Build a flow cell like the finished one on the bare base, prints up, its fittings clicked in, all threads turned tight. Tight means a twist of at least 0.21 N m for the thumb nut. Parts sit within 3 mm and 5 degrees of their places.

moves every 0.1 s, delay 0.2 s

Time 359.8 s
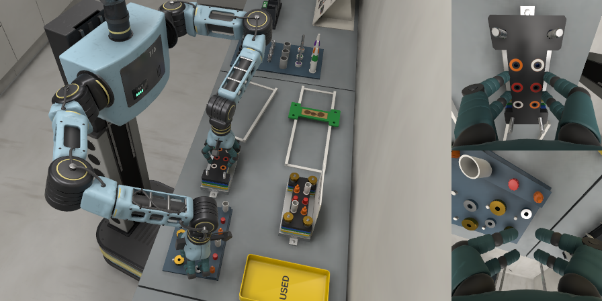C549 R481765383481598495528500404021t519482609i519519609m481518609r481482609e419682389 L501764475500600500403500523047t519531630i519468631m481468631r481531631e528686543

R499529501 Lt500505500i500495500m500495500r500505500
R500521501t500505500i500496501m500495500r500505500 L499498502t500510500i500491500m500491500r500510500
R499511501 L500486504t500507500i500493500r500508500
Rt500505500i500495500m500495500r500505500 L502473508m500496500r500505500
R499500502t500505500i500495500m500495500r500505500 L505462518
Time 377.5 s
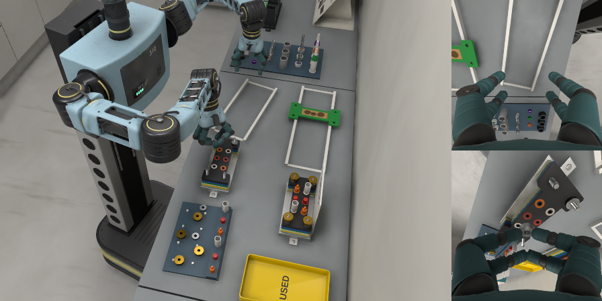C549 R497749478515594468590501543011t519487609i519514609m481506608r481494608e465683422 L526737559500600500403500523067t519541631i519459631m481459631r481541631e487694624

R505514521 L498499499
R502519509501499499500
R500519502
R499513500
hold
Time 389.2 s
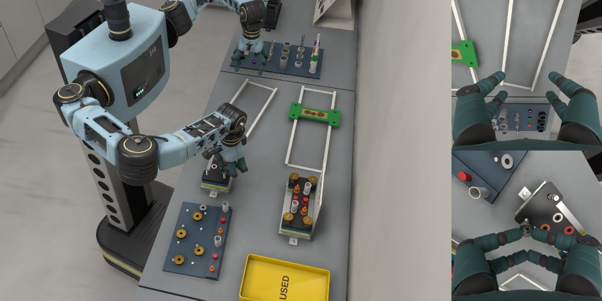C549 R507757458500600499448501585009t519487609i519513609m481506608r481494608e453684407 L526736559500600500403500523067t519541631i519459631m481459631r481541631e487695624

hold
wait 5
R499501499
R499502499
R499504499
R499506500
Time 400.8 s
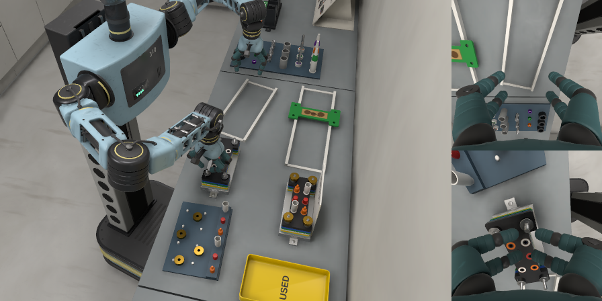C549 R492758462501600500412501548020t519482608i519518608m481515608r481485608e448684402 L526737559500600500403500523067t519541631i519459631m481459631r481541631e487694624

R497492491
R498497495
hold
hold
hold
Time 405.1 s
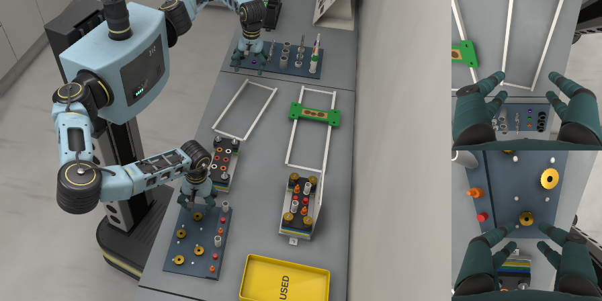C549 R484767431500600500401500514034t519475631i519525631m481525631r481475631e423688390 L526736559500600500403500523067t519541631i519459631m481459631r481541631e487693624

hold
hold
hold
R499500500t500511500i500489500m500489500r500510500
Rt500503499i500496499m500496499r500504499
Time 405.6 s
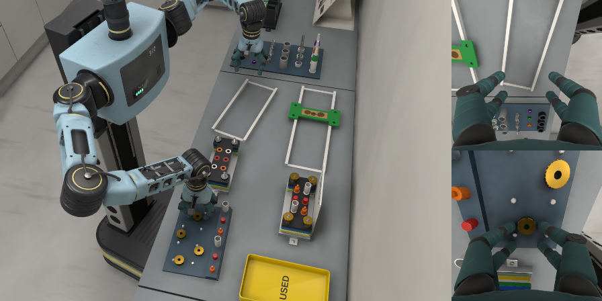C549 R483773431500600500401500514034t519475631i519525631m481525631r481475631e424691390 L526736559500600500403500523067t519541631i519459631m481459631r481541631e487693624

Rt500503500i500497500m500497500r500502500
Rm500495500r500504500
Rt500500501m500496500
Rm500495500
Rt500502499i500498500m500499500r500501500
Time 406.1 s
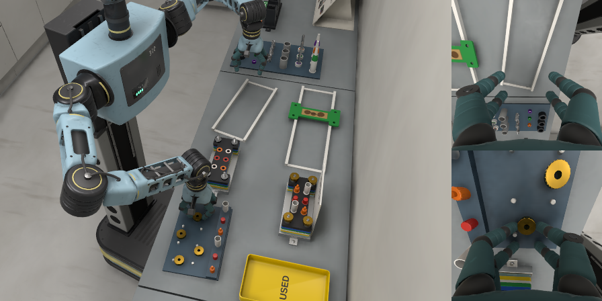C549 R483774431500600500401500514025t519480631i519521631m481519631r481480631e424691390 L526736559500600500403500523067t519541631i519459631m481459631r481541631e487693624

Rt500507498i500493498m500494498r500505498
Rt500508497i500490497m500492497r500507497
Rt500506498
Rr500504499
Rm500499500
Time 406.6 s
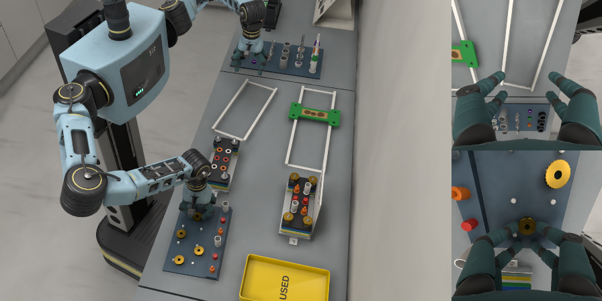C549 R484774431500600500401500514022t519482631i519520631m481512630r481487629e424691390 L526736559500600500403500523067t519541631i519459631m481459631r481541631e487693624

Ri500490497
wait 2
R500486502500499500500
R502472506500497500500
R506459517500494500500e509481503
R511454529500491500500
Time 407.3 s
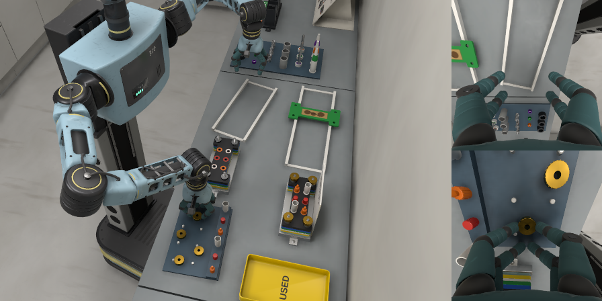C549 R484772431500600500401500514021t519482631i519520631m481509629r481490628e424691390 L526736559500600500403500523067t519541631i519459631m481459631r481541631e487693624

R516458542500490500500
R520464551500490500500
R522473557500490500500
R524478559500491500500e551491530
R524482561500491500500e551490536
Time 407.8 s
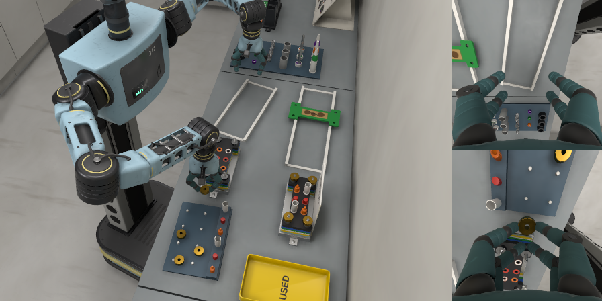C549 R490755446500600500400500501021t519482631i519520631m481509629r481490628e433684393 L526736559500600500403500523067t519541631i519459631m481459631r481541631e487694624

R524483561500491499500
R524483561501491499500
R524483561501491499500
R523484560501492500500
R523486559501492500500e534497551
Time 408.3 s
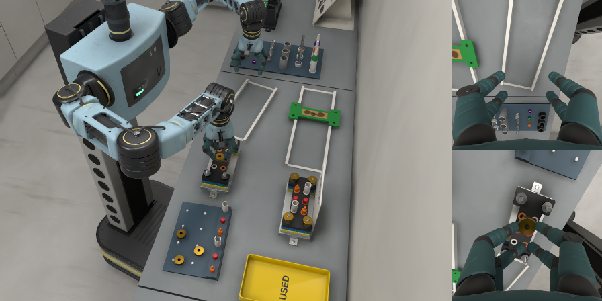C549 R500747471500600499401500488021t519482631i519520631m481509629r481490628e454680408 L526737559500600500403500523067t519541631i519459631m481459631r481541631e487694624

R520492552501492499500e527499546
R517500543501492499500e521501541
R511513528501493499500
R506522515501494499500
R502526505
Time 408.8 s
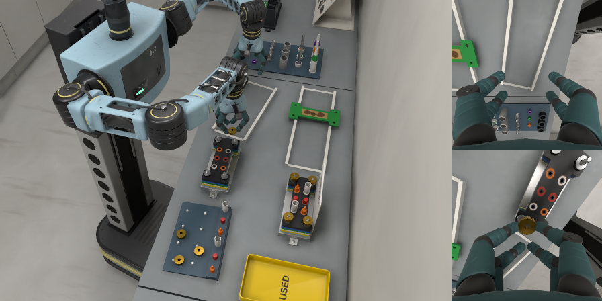C549 R509744494499600499403499476021t519482631i519520631m481509629r481490628e468679428 L526737559500600500403500523067t519541631i519459631m481459631r481541631e487694624

R500523501500497499500
R499514500
hold
hold
hold
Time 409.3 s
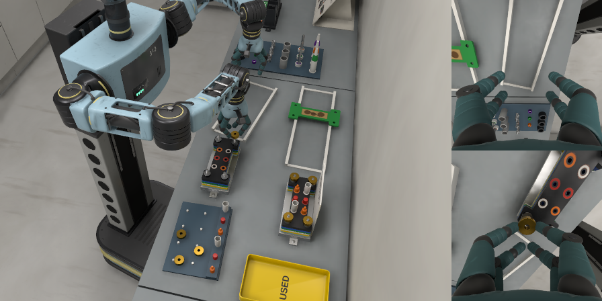C549 R511753496500600500404499471021t519482631i519520631m481509629r481490628e470684433 L526736559500600500403500523067t519541631i519459631m481459631r481541631e487694624

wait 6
R499501499
R499503498
R499505498
R498506499
R498509499
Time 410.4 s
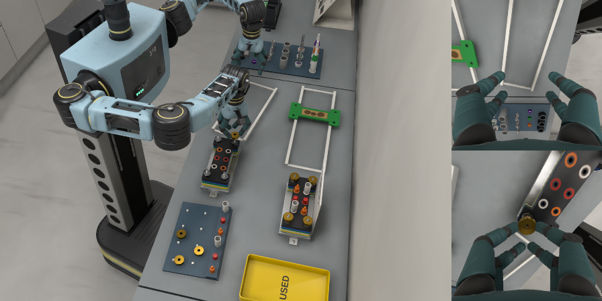C549 R511753496500600500404500471021t519482631i519520631m481509629r481490628e470685433 L526737559500600500403500523067t519541631i519459631m481459631r481541631e487694624

R498510500500501500500
R500509500500507500500
R501505500500514500500
R502502499500520500500
R502500499500522500500
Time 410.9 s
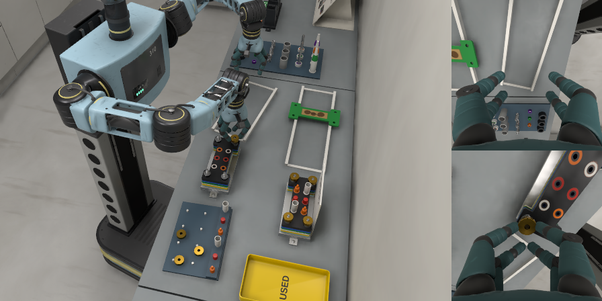C549 R511757496500600500404500473021t519482631i519520631m481509629r481490628e470687433 L526737559500600500403500523067t519541631i519459631m481459631r481541631e487694624

R502500499500522500500e502497505
R503500499500522500500
R503500499500522499500
R502501498500521499500
R501501498500515499500
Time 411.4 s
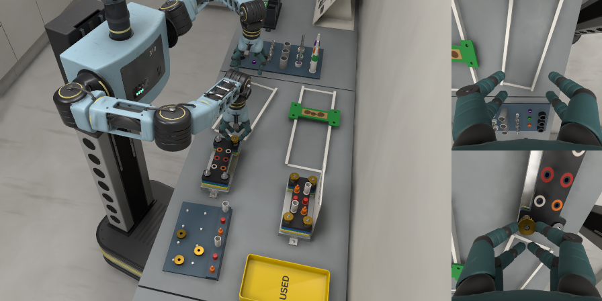C549 R512757496499600500400499503021t518482631i519519631m481509629r481490628e471686434 L526737559500600500403500523067t519541631i519459631m481459631r481541631e487694624

R500501499500508500500
hold
R499500499
hold
hold
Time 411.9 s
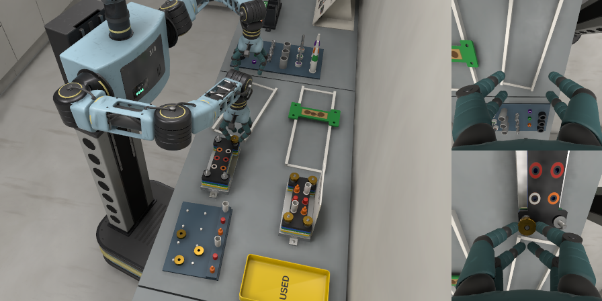C549 R513758496500600500403500523021t518482631i519519631m481509629r481490628e471686434 L526737559500600500403500523067t519541631i519459631m481459631r481541631e487694624

R499500499500500500500
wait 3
Rt500503500i500494498
Rt500501500i500499500
Rt500498500i500502500m500502500r500498500
Rt500496500i500504500m500504500r500496500
Rt500495500i500504500m500505501r500495501
R498499500t500498500m500504500r500496500
Rt500499500i500499500m500509501r500493501
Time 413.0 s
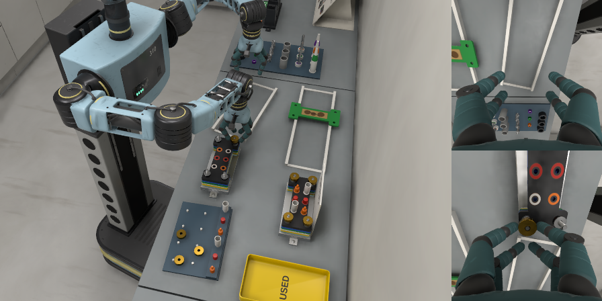C549 R513758496499600500403499523028t518479631i519523631m481511629r481488628e471686434 L526737559500600500403500523067t519541631i519459631m481459631r481541631e487694624

Ri500499500m500509502r500492502
R501500503m500508502r500493502
R506500511
R505501517500500499500r500497501
R493500519
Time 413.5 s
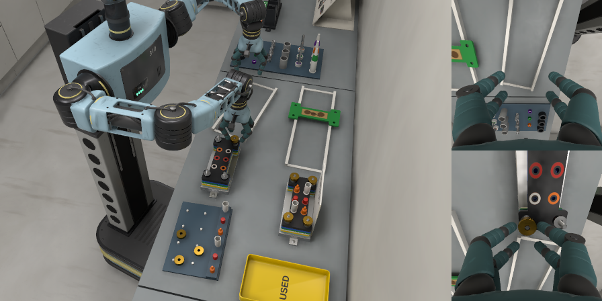C549 R513758496499600500403499523030t518477631i519523631m481521631r481479630e471686435 L526736559500600500403500523067t519541631i519459631m481459631r481541631e487694624

R481500508m500501500
R477499483
R479500457e485493459
R482500440e478492449
R488501439
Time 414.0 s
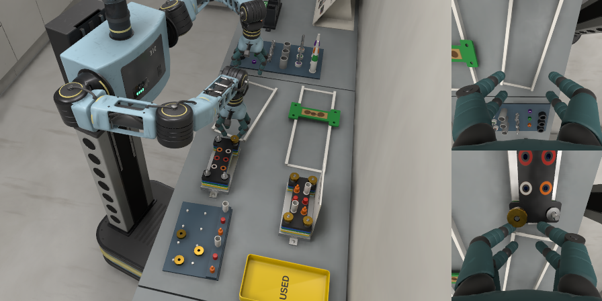C549 R510758499501600500403501523035t517472632i519524631m481523631r481477631e471687436 L526737560500600500403500523067t519541631i519459631m481459631r481541631e487694624

R507499455
R522499482500500501500r500508499
R528499517r500503499
R524501544
R517501559e522506554
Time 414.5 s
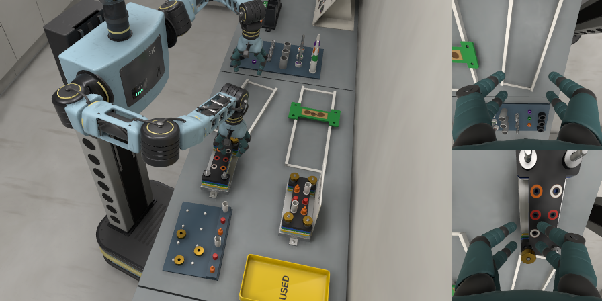C549 R511758481500600500403500523030t518477631i519524631m481523631r481476631e465685421 L525736559500600500403500523067t519541631i519459631m481459631r481541631e487694624

R509500559m500490499e518503551
R488500544
R475500519i500490498
R470500484i500495499m500499500
R475499455i500499500
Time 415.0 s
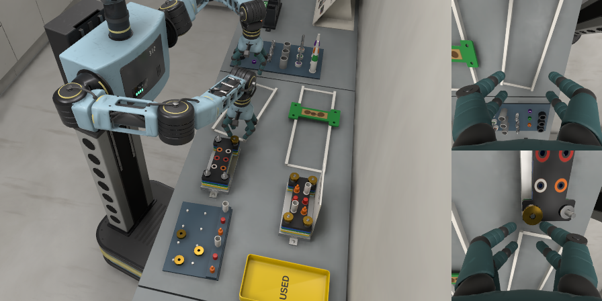C549 R515758502499600499403499522033t518477631i519526631m481523631r481477631e472687440 L526737560500600500403500523067t519541631i519459631m481459631r481541631e487694624

R480499439e478494448
R487500440e478494455
R507499456t501504499m500501500e487497476
R522500482r500508499e501502502
R528500516r500503500e515505528
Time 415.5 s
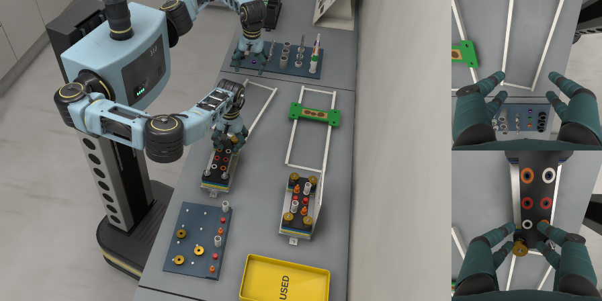C549 R507758484501600500403500522031t518476631i519524631m481523631r481472632e466685423 L526737559500600500403500523067t519541631i519459631m481459631r481541631e487694624

R524500544e521507544
R517499560t500499500e522506554
R509499559m500490498
R488500543
R475501519i500490499
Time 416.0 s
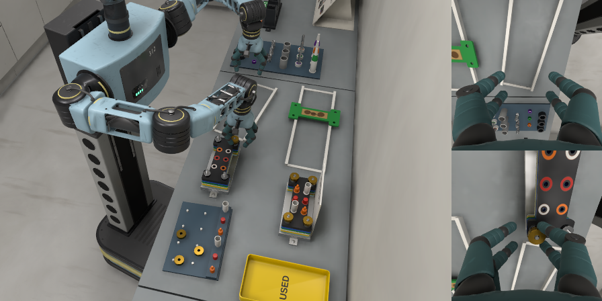C549 R516758493499600499403499522038t519477631i519531632m481528632r481476631e470687433 L526736559500600500403500523067t519541631i519459631m481459631r481541631e487694624

R470500484m500499500
R475499455i500498499
R480499439e478493448
R487500440t501508499e478494455
R507500456e487497476
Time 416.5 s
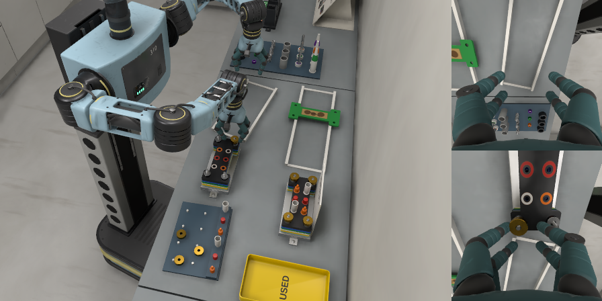C549 R509758494501600500403501522036t518470632i519523631m481523631r481476631e470686432 L526737560500600500403500523067t519541631i519459631m481459631r481541631e487693624

R522500482t500501500r500508498e501502502
R528500516r500503499e515506528
R524500544e522506546
R517499560
R509499560
